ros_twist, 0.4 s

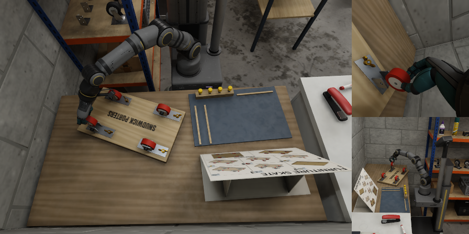R 465 -447 145, -14 -36 -92, 93 -36 0, 19, tips 13 23 104, 20 54 105, 6 54 105. Base. Camera 842 -33 890, -44 -4 -90, 1 100 -5

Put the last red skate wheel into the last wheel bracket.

twist: {linear: {x: 0.002, y: 0.003, z: -0.045}, angular: {x: 0.02, y: 0.01, z: 0.00}}
gripper: {position: 0.004}
thumb: {thumb_x: 0.000, thumb_y: 0.000, thumb_z: 0.000}
index: {index_x: 0.000, index_y: 0.000, index_z: 0.000}
middle: {middle_x: 0.000, middle_y: 0.000, middle_z: 0.000}
cmd_vel: {linear: {x: 0.000, y: 0.000}, angular: {z: 0.000}}
